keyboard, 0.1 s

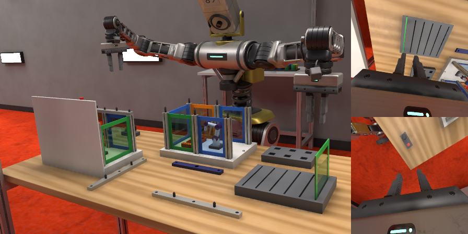R -294 161 1691, 0 100 0, -81 0 -58, 39. L 359 257 917, -1 100 1, -79 -1 62, 20. Base. Camera 477, -2 24 97, 100 7 0

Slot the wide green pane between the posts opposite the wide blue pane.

L> d3 f9 s7 q1
